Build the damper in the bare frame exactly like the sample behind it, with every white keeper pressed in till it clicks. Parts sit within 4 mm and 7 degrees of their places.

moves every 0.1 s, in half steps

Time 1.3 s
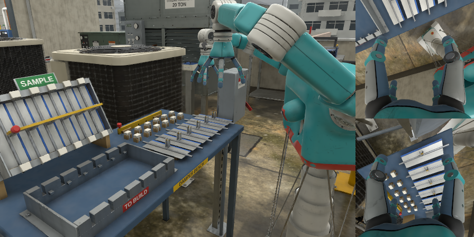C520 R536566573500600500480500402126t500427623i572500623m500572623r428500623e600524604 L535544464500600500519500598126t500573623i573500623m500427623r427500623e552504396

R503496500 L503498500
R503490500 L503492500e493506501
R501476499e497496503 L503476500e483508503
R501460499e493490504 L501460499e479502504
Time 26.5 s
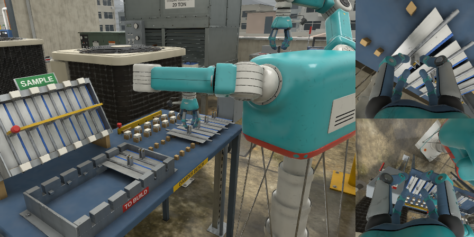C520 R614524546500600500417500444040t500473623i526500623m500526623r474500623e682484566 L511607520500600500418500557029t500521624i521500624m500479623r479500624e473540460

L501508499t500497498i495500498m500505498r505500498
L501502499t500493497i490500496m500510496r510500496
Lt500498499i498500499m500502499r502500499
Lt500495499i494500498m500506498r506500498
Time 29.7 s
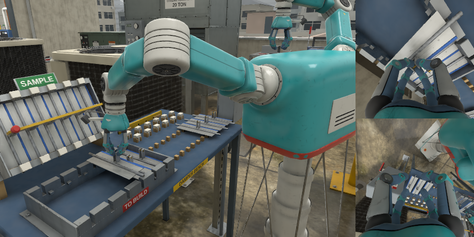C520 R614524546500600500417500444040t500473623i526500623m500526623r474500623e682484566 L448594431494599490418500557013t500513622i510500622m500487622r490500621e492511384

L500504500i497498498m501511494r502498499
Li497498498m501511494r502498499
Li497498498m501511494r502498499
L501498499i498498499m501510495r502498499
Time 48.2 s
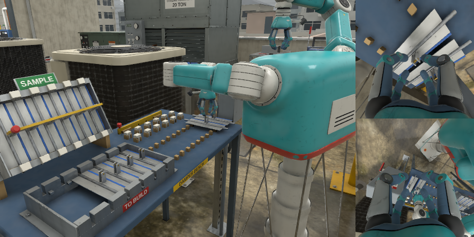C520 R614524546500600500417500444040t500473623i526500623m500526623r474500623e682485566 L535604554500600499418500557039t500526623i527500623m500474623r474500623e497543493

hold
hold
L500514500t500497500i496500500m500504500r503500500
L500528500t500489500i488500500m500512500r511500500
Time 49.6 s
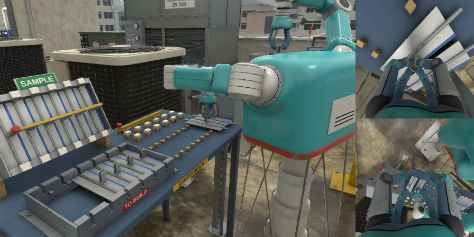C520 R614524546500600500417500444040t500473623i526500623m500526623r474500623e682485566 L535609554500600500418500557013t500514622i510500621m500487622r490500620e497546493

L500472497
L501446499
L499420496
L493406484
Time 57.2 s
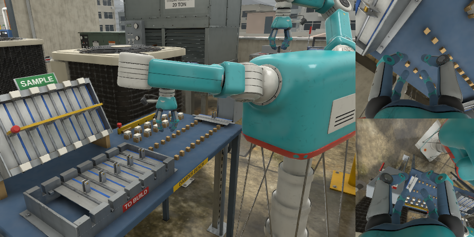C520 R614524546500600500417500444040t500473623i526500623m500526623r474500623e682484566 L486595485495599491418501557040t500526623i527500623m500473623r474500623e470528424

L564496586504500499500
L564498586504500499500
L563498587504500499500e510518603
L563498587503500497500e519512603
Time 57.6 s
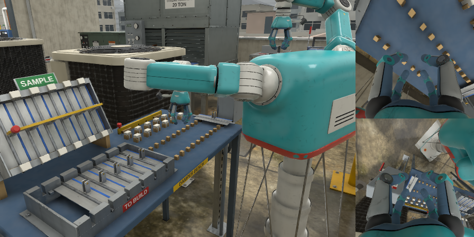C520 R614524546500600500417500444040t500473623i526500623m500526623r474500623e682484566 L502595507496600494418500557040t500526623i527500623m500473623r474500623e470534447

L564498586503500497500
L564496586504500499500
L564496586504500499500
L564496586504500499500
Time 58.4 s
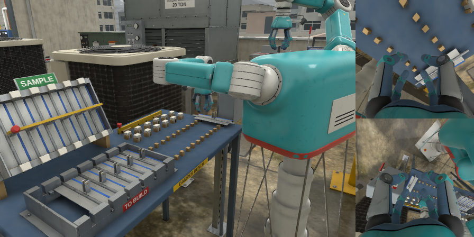C520 R614524546500600500417500444040t500473623i526500623m500526623r474500623e682484566 L528595544499600498418500557040t500526623i527500623m500473623r474500623e490538487

L563496587504500499500
L564500586
L560512579
L550526566
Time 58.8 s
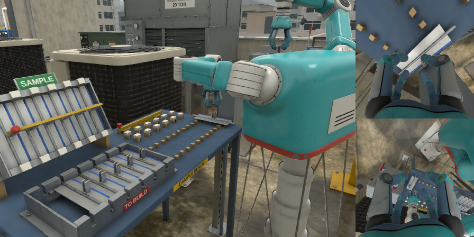C520 R614524546500600500417500444040t500473623i526500623m500526623r474500623e682484566 L543596565500600499418500557040t500526623i527500623m500473623r474500623e509539502

L530536541
L511536517
L501522504
hold
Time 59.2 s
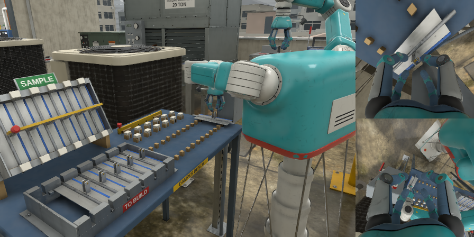C520 R614524546500600500417500444040t500473623i526500623m500526623r474500623e682484566 L547603571499600500418500557040t500526623i527500623m500473623r474500623e518543505

hold
hold
L499514499t500496500i495500500m500504500r505500500
L499528501t500488500i488500500m500512500r513500500
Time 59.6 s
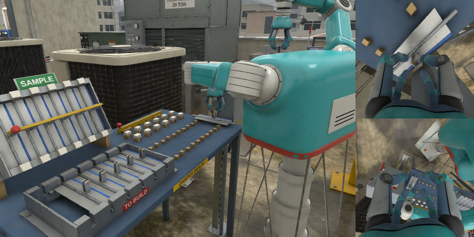C520 R614524546500600500417500444040t500473623i526500623m500526623r474500623e682484566 L547606571499600500418500557036t500524623i525500623m500475623r476500624e518544505

L500524500t500488500i487500500m500512500
L500510500t500497500i497500499m500503499r503500499
L501502499t500495497i491500496m500509496r509500496
Lt500499499i497500499m500502499r503500499
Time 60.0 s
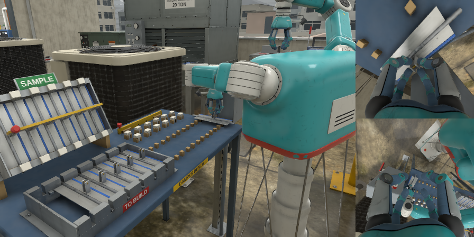C520 R614524546500600500417500444040t500473623i526500623m500526623r474500623e682484566 L547609571499600500418500557017t500515622i514500622m500485622r486500622e518546505

Lt500495499i493500498m500507498r507500498
Lt500494498i492500497m500508497r508500497
hold
hold
Lt500494498m500508497
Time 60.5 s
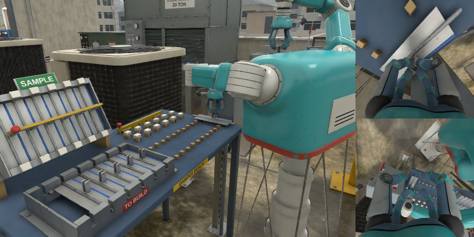C520 R614524546500600500417500444040t500473623i526500623m500526623r474500623e682484566 L547609571499600500418500557013t500513622i510500621m500487622r490500621e518546505

L501492499m500508496r504500498
L501472499
L500446497
L497420494
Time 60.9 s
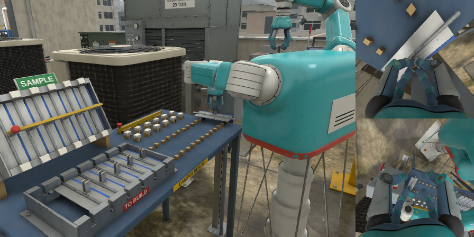C520 R614524546500600500417500444040t500473623i526500623m500526623r474500623e682484566 L547603571499600500418500557013t500513623i510500621m500487622r491500621e517543505

L490406484
L472430455
L450464425
L437486413
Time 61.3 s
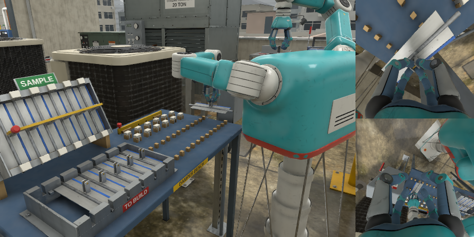C520 R614524546500600500417500444040t500473623i526500623m500526623r474500623e682484566 L539589560499600500418499557013t500513623i509500621m500487622r491500621e505535499

L437494410t500494497i497500499m500509496
L439496408
L439498408
L437498410497500500500
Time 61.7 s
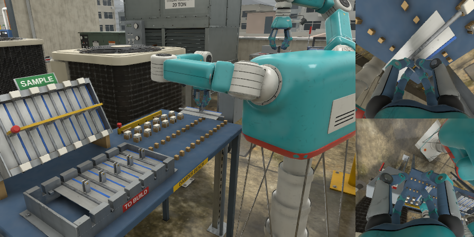C520 R614524546500600500417500444040t500473623i526500623m500526623r474500623e682484566 L525589540500600500418499557013t500513623i510500621m500487622r491500621e486535482

L439496411
L439496411
L440496410497500503500t500493496r503500499
L439496411
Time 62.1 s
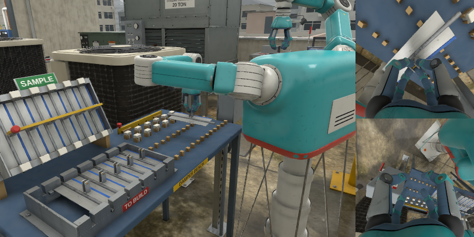C520 R614524546500600500417500444040t500473623i526500623m500526623r474500623e682484566 L511589520499600499418499557013t500513623i510500621m500487622r491500621e475534462

L439496411
L439498411497500500500
L439498411496500501500
L439496411
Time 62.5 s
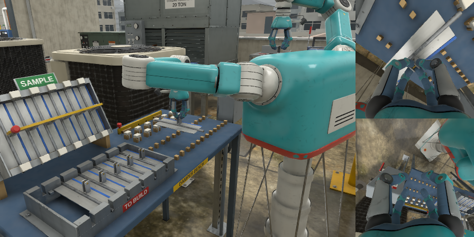C520 R614524546500600500417500444040t500473623i526500623m500526623r474500623e682484566 L498589501498600497418500557013t500513622i510500621m500487622r491500621e469531439

L439496411497500503500
L439496411
L439496411
L439496411496500501500
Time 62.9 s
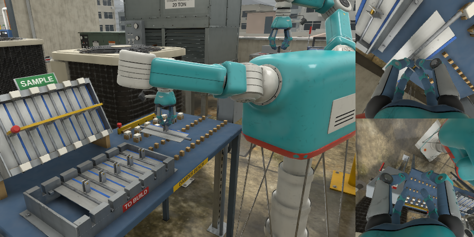C520 R614524546500600500417500444040t500473623i526500623m500526623r474500623e682484566 L486589484497600496418500557013t500513622i510500621m500487622r491500621e472526416

L439496411i497499498m500510495r502499499
L437496413497500503500
L437496413
L439498411499500501500
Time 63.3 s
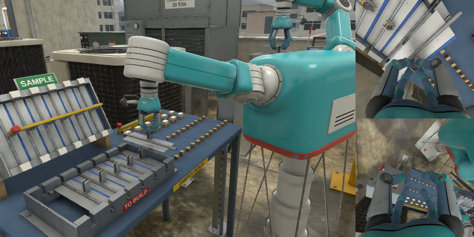C520 R614524546500600500417500444040t500473623i526500623m500526623r474500623e682484566 L470589462496600494418500557013t500513622i510500621m500487622r491500621e480518397

L439498411499500501500
L436496411497500503500i497499499r502499499
L437496413
L439496411i497499499r502499499e535484467
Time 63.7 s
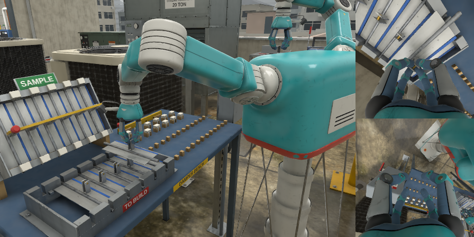C520 R614524546500600500417500444040t500473623i526500623m500526623r474500623e682484566 L456589442495600493418500557013t500513622i510500621m500487622r491500621e490511387

L439496411499500501500i497499498r502499499
L437496413497502503500i497499498r502499499
L439498411i497499499r502499500
L439498411497500503500i498499499r502499500
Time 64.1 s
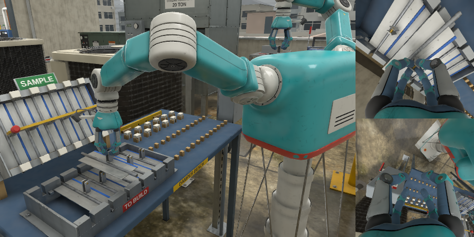C520 R614524546500600500417500444040t500473623i526500623m500526623r474500623e682484566 L443589422494599491418500557013t500513622i510500621m500487622r490500622e496508382

L436496411i497499499r502498499
L436496411i497498499r502498499
L437498413499500501500i497498499r502498499
L442502417i497498498r502498499
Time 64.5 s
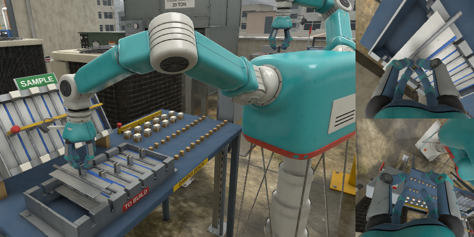C520 R614524546500600500417500444040t500473623i526500623m500526623r474500623e682484566 L429590403493599491418500557013t500513622i510500622m500487622r491500621e495509382

L449508427i497498498r502498499
L467520451i497498498r502498499
L484528476i498498499r502498499
L496518493i498498499r502498499
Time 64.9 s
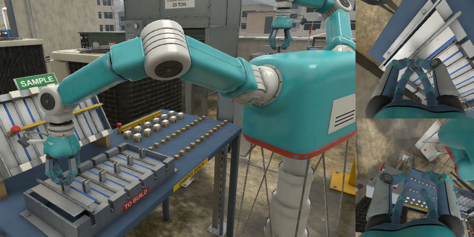C520 R614524546500600500417500444040t500473623i526500623m500526623r474500623e682484566 L423595394493599490418500557013t500513622i510500621m500487622r491500621e491512385

Li498498499r502498499
Li497498498r502498499
L501496499i497498498m500511494r502498499
L500498500i497498499r501498499
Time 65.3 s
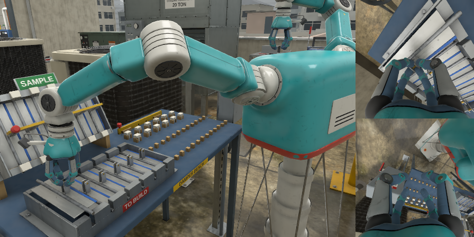C520 R614524546500600500417500444040t500473623i526500623m500526623r474500623e682484566 L423595394493599490418500557013t500513622i510500621m500487622r491500621e491512385

L499508501499500501500i498498499r502498499
L500520503497500503500i498498499r502498500
L500526503i497498499m500510495r502498500
L501526501i497498499r502498499
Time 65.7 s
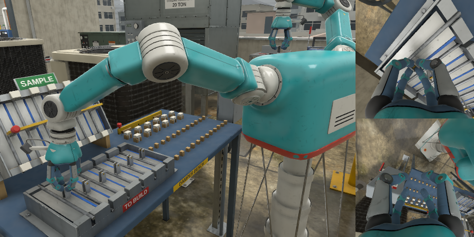C520 R614524546500600500417500444040t500473623i526500623m500526623r474500623e682484566 L422600394492599489418500557013t500513622i510500622m500487622r491500622e490513386

L500524500i497498499r502498499
L501522499i497498498m500511494r502498499
L501512499i498498498r502498499
Li498498498r502498499
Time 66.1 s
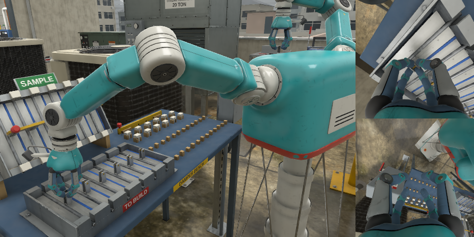C520 R614524546500600500417500444040t500473623i526500623m500526623r474500623e682484566 L422604394492599489418500557013t500513622i510500621m500487622r491500621e488515387

Li498498499m500510495r501498499
Li498498499r501498499
Lt500495497i498498499m500507496r501499499
L500500500t500498499i500499500m500503499r501500500
Lt500501500i501500500m500499500r499500500
Lt500502500i503500500m500498500r498500500
L501496499t500503500i504500500m500497500r496500500
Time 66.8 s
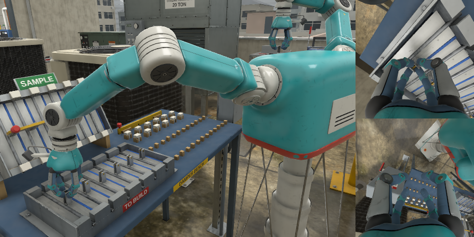C520 R614524546500600500417500444040t500473623i526500623m500526623r474500623e682484566 L422604394492599489418500557016t500515623i511500621m500485622r490500621e488515387

L501480499t500504500i505500501m500496500r495500501
L503462503t500512500i515500501m500487500r483500501
L510454524500496500500t500519501i523500502m500480501r476500502
L516456547500490500500t500517500
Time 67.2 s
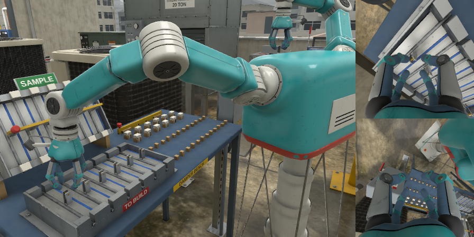C520 R614524546500600500417500444040t500473623i526500623m500526623r474500623e682484566 L424597398492599489417500555045t500530623i528500623m500471623r472500623e490513386

L523472568501482499500t500510500
L527488580501476499500t500504500m500495500
L529496585503472497500
L530498586503470497500
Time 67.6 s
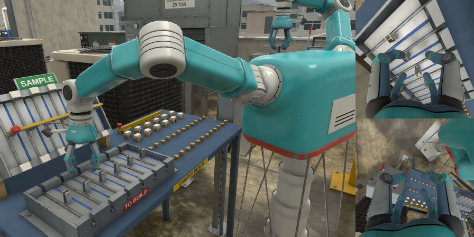C520 R614524546500600500417500444040t500473623i526500623m500526623r474500623e682484566 L429595415495599489408500539059t500536623i536500623m500464623r464500623e490512387

L531498585503468497500i501500500
L530498583504468499500
L529498585503466500500
L529498585503466500500
